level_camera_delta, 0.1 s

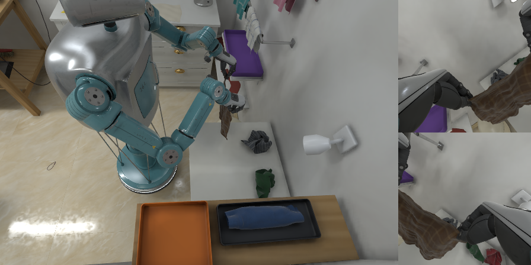R 207 732 560, 8 99 14, 99 -9 6, 0, tips 15 39 125, 21 48 125, 5 46 125. L 194 732 765, 9 99 -13, -99 8 -7, 0, tips 13 -42 125, 23 -48 125, 5 -50 125. Base. Camera 1079, 7 86 51, 100 -8 0

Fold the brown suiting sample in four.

R500520500500500500500t502520493i498487495m500494497 L500520500t504481493i496512495m500506497 B500500500
